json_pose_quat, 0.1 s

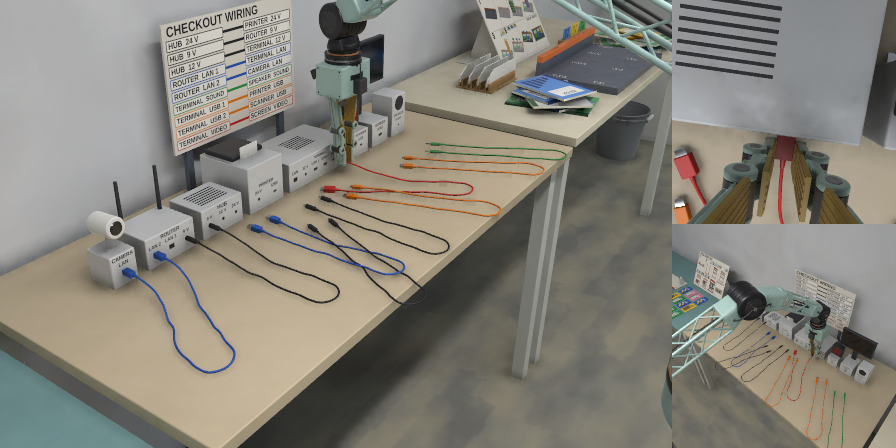R 1024 -202 850, -1 0 -100, 2 -100 0, 19. Base. Camera -15 1186 1567, 54 -70 -47, -80 -61 -1
{"arm": {"position": [1.024, -0.202, 0.850], "rotation": [0.001, -1.000, -0.011, 0.003], "gripper": 0.019}, "base": [0.000, 0.000, 0.000]}

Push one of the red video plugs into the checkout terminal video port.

{"arm": {"position": [1.028, -0.202, 0.850], "rotation": [0.000, -1.000, -0.007, -0.001], "gripper": 0.000}}
